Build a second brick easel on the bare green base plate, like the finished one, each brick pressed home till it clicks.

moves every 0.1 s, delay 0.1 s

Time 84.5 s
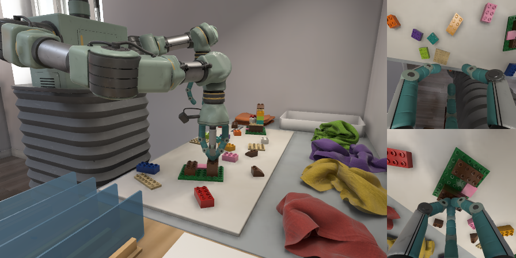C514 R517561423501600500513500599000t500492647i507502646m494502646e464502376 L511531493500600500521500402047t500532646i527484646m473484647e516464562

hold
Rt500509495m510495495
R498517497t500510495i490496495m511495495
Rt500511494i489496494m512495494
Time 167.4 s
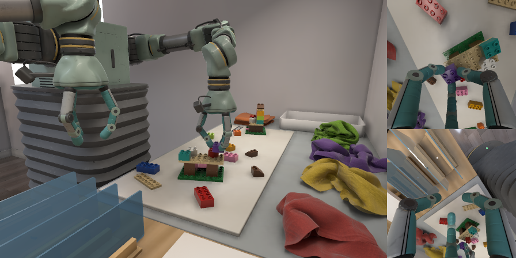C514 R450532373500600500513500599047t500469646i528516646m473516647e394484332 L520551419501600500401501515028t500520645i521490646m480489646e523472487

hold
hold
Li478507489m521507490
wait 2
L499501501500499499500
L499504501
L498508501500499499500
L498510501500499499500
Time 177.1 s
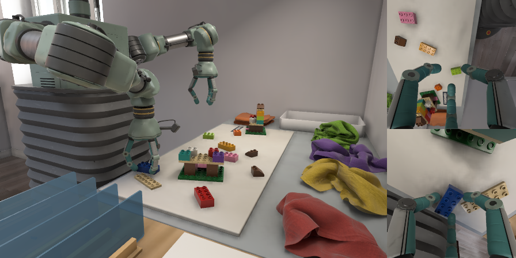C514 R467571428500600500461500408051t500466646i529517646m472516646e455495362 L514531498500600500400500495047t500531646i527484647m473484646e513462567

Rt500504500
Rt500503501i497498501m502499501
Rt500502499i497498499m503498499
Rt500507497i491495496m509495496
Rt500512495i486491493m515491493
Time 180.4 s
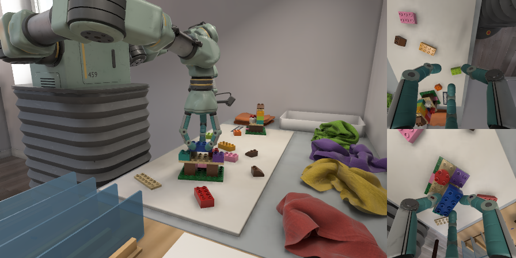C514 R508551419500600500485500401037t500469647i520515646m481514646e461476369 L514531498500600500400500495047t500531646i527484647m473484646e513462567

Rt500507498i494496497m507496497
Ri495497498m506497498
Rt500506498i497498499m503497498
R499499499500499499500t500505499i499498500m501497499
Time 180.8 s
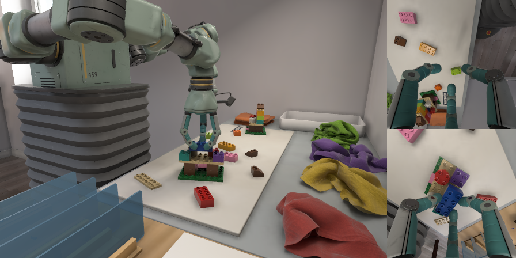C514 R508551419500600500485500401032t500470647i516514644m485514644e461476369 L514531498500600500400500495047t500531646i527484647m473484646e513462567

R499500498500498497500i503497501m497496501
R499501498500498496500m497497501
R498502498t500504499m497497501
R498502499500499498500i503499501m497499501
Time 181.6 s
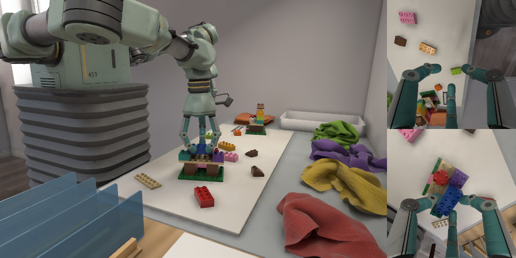C514 R508553418504600500488500401038t500469647i521515646m480515646e460476367 L514531498500600500400500495047t500531646i527484647m473484646e513462567

Ri500499499m500498499
Rt500505499i496497498m505497498
Rt500508498i492496497m509495497
Rt500510497i490495496m510495496
Rt500509497i492496497m508495496
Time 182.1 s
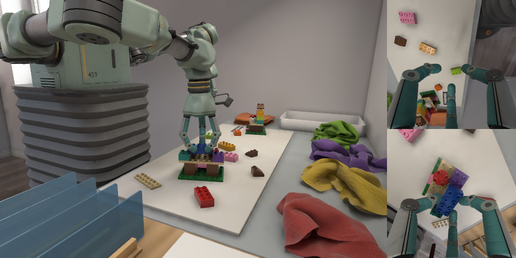C514 R508553418504600500488500401033t500470647i517514644m483515645e460477367 L514531498500600500400500495047t500531646i527484647m473484646e513462567

Rt500507498i498496500m502496499
Rt500506498i503497501m497496500
Rt500505499i505498502m495497502
Rt500504499i505498501m495497501
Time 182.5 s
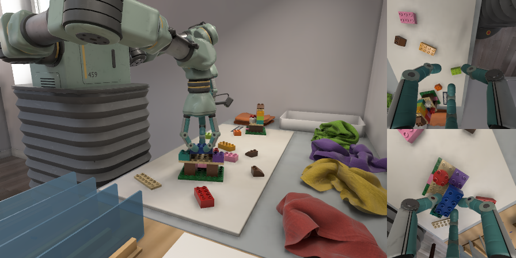C514 R508553418504600500488500401030t500471647i514514644m486514644e460477367 L514531498500600500400500495047t500531646i527484647m473484646e513462567

Ri506498501m494497501
Rt500503499m496498501
R499499500501501499500t500502499i503499501m497499501
R499499500503501499500i501498500m499499500
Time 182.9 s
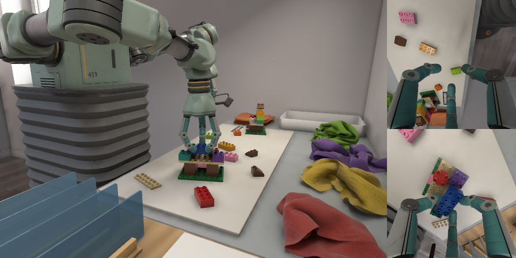C514 R508553419505600500487501401036t500470647i520515645m481514646e460477367 L514531498500600500400500495047t500531646i527484647m473484646e513462567

R499499500504502499500t500504499i498497499m502498499
Rt500505499i496497498m504497498
R498500500502501499500t500506499i495497498m505497498
hold
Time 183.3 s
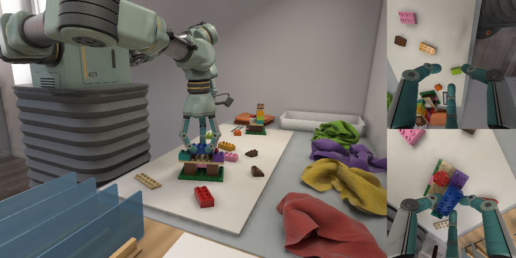C514 R508553419506600504486504401035t500470647i518514645m483514645e459478365 L514531498500600500400500495047t500531646i527484647m473484646e513462567

Rt500504499m503498499
Rt500505498i501497500m499496500
Rt500504499i503497501m497496501
Ri504498501m497497501
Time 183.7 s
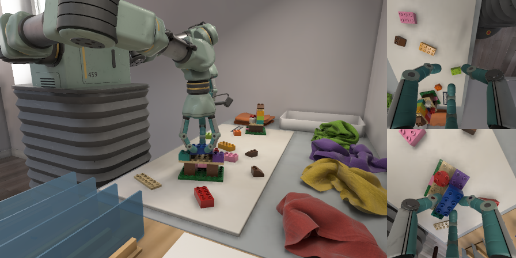C514 R508553419506600504486505401034t500470647i518514645m482514645e458478365 L514531498500600500400500495047t500531646i527484647m473484646e513462567

Rt500503499m497498500
hold
Rt500503499m498499500
Ri502499500
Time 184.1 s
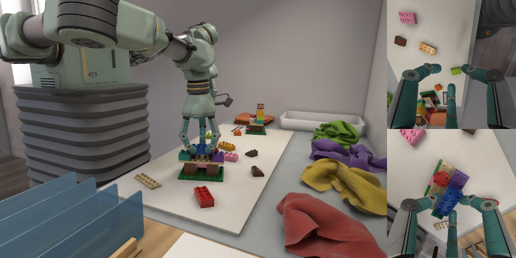C514 R508553419506600504486505401036t500470647i520514646m481514646e458478365 L514531498500600500400500495047t500531646i527484647m473484646e513462567

Rt500505499i499498500m501498500
Ri498498499
Ri498497499m502497499
Ri500498500m500498500
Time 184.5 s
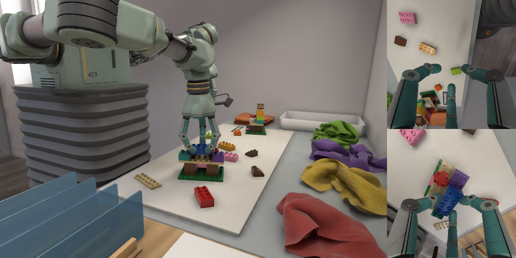C514 R508553419506600504486505401036t500470647i519514645m481514646e458478365 L514531498500600500400500495047t500531646i527484647m473484646e513462567

Rt500503499
Ri501499500m499499500
R499499499499500500500t500502499i502499500m498499500
R499498499498499502500
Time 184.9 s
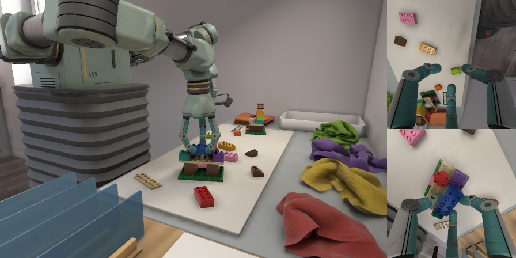C514 R508553419506600504486505401037t500470647i520515646m481514646e458478365 L514531498500600500400500495047t500531646i527484647m473484646e513462567

R499498500497499502500
R499497500498499502500t500504499i499497499m501497499
R499498500t500506499i496496499m504496499
Rt500507498i495496498m505496498
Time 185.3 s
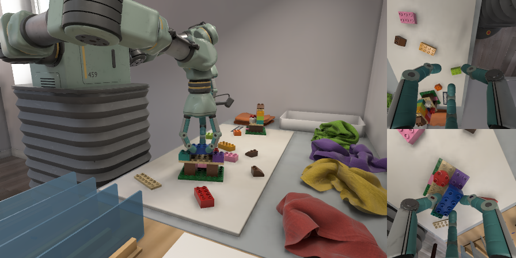C514 R508553419503600501487502401036t500470647i520514645m481514646e460477367 L514531498500600500400500495047t500531646i527484647m473484646e513462567

Rt500506498
Rt500505498i498498499m502498499
Rt500503499i500498500m500498500
Rm499498500
hold
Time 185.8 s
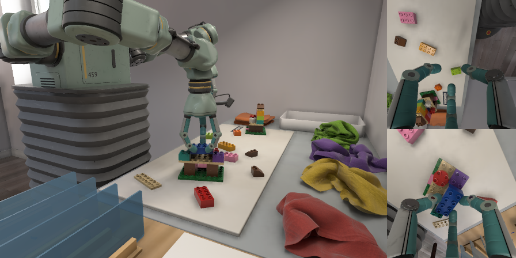C514 R508553419503600501487502401036t500470647i519515646m482514646e460477367 L514531498500600500400500495047t500531646i527484647m473484646e513462567

Ri501498500
hold
hold
Ri500498500
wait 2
R498499500499500500500
hold
R498500500
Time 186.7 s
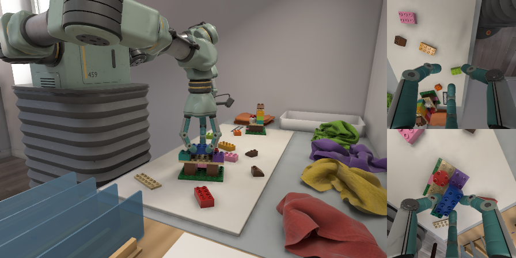C514 R508553419503600501487501401036t500470647i520515646m481514646e460477367 L514531498500600500400500495047t500531646i527484647m473484646e513462567

R498501500499500500500t500503499i501498500m499498500
hold
R497500500
R498499500500500502500i500498499m501498499
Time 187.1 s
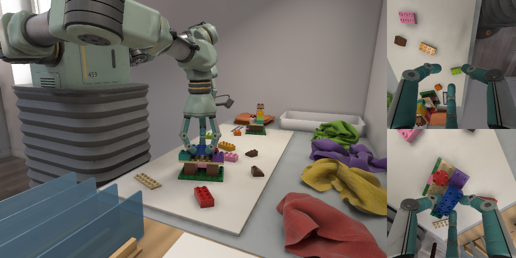C514 R508553419503600500487500401036t500470647i520514646m481514646e460477368 L514531498500600500400500495047t500531646i527484647m473484646e513462567

R499500500501500504500i499498499
R500502501501500504500
R500504501501500503500t500506499i499497500m501496500
R499505500t500507498i498496499m502496499
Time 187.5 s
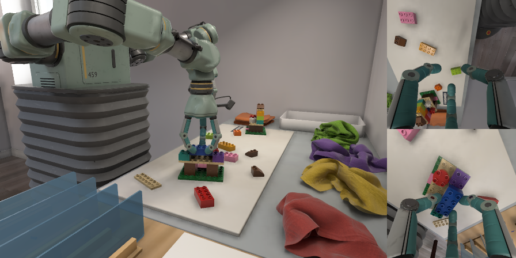C514 R508554419499600501487500401036t500470647i519514645m481514645e461478369 L514531498500600500400500495047t500531646i527484647m473484646e513462567

R499505500
R498505500t500506498i499497499m501496499
R499505500t500505499i501497500m500497500
R499504500t500504499i502498500m499498500
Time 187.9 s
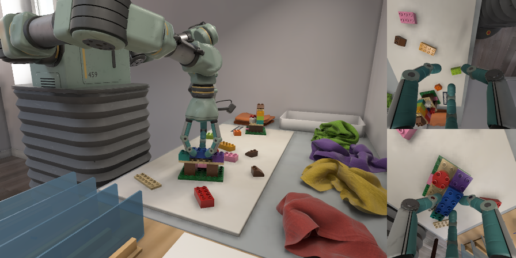C514 R508556419498600501486501401035t500470647i519514645m482514646e462479369 L514531498500600500400500495047t500531646i527484647m473484646e513462567

R499503500t500503499m498498500
Ri502499500
R498501499m498498500
Rt500504499i501498500m499497500
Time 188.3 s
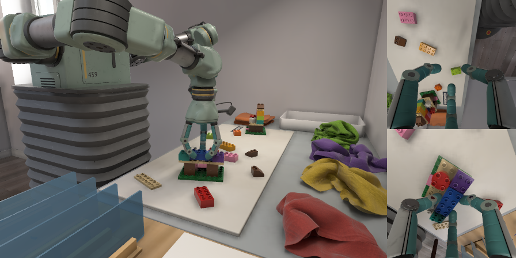C514 R508558419498600501487501401037t500470647i520514646m481514646e462480369 L514531498500600500400500495047t500531646i527484647m473484646e513462567

Rt500506498i499496499m502496499
Rt500507498i497496499m503496499
Ri497496499
Rt500503499i499498499m501498499
R498499500t500499500i501500500m499500500
R499498500t500498500i502501500m498501500
Rt500497500i503502500m497502500
R499495500t500496500i504502500m496502500
R498491500499500499500i506502501m493503501
R498485500t500499500i506502501m493502501
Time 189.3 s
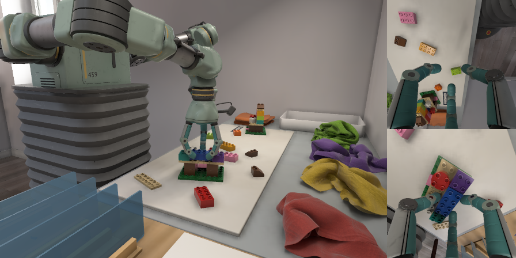C514 R508557419498600501486501401044t500466647i523516645m478516645e462479369 L514531498500600500400500495047t500531646i527484647m473484646e513462567

R498482499i505501501m494501501
R498484499500500499500
R499490499i502500500
hold
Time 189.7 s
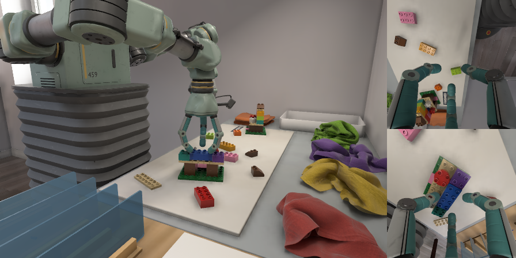C514 R508552419500600500487500401051t500465647i528517646m472517647e461476369 L514531498500600500400500495047t500531646i527484647m473484646e513462567

R499498500i501500500m499500500
hold
hold
Rt500506499i496498500m504497500
R499499501
